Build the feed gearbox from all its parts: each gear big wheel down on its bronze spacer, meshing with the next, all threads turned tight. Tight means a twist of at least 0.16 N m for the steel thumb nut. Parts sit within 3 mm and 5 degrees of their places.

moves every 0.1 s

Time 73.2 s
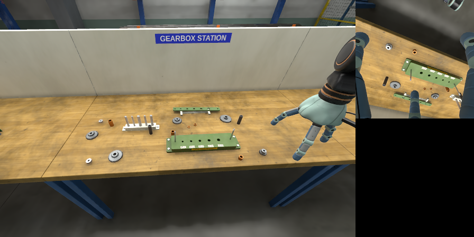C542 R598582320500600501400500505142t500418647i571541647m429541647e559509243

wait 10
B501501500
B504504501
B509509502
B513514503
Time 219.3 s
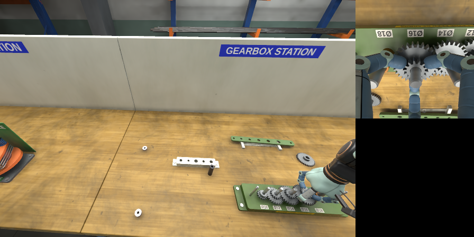C542 R625640299500600500417500555030t500478632i520512632m480511632e577517257

Rt500499500i501500500m499500500
Rt500497500i502502500m497501500
Rt500495500i504503500m496502500
Rt500493500i506504500m494504500
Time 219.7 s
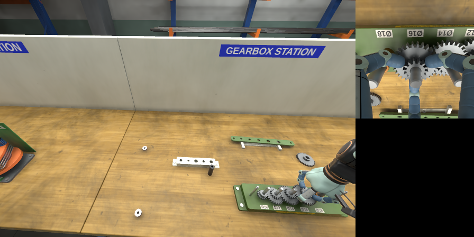C542 R625640299500600500417500555036t500474632i523513632m477513632e577516257

Ri505502500m496503500
Ri503501500
hold
hold
R500498500
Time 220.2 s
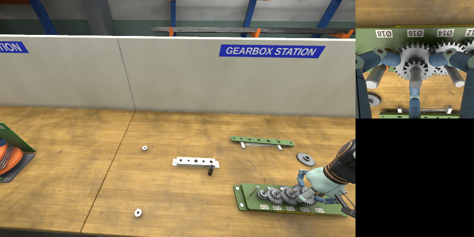C542 R625640299500600500417500555047t500469632i527516632m473515632e577517258

R500494500
R500487500
R500477500
R500469500
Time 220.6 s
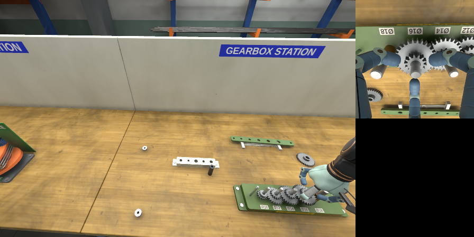C542 R625634299500600500417500555047t500469632i527516632m473516632e575515255

R501469502
R505474506
R515487516500498501500
R525499527500497501500
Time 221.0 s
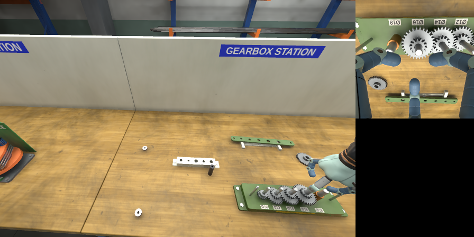C542 R628623302500600500416500554047t500469632i527516632m473516632e574514253

R532509535500497500500
R534514537500497499500
R534517538500497500500
R534519538500497500500
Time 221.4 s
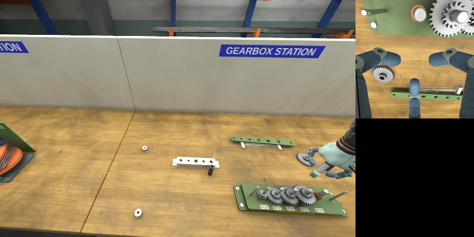C542 R642628318499600499414500550047t500469632i527516632m473516632e587524266

R534520537501497499500
R534520538501497499500
R534520538501497499500
R533520537501497499500
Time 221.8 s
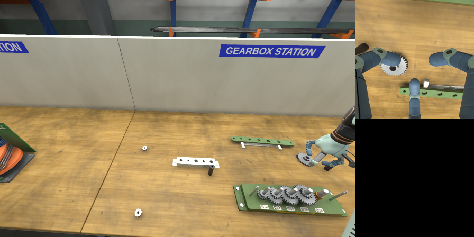C542 R656637334500600499411500546047t500469632i527516632m473516632e600540278

R530520533501497500500
R526520529501497500500
R518517520501498499500
R510513511
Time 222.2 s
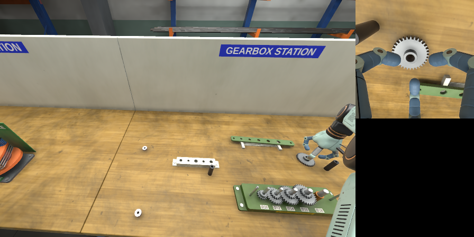C542 R667645346499600499410500543047t500469632i527516632m473516632e609559286

R504506505
hold
R500500500
hold
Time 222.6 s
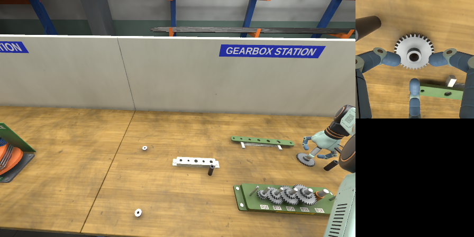C542 R668646347500600500410500543047t500469632i527516632m473516632e610561287

R500501500t500504500i496498500m504498500
R500505500
R500510500
R500515500t500502500i499499500
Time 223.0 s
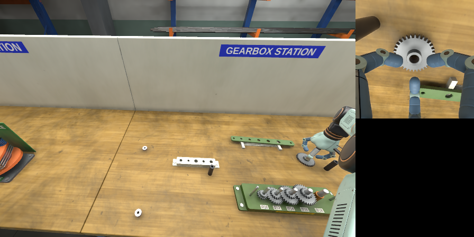C542 R668648347500600500410500543039t500472632i524514632m476514632e610562287

R500517500t500505499i495497498m505497498
R500515500t500500501i500500501m500500501
R500511500
R500506500t500498501i502501501m498501501
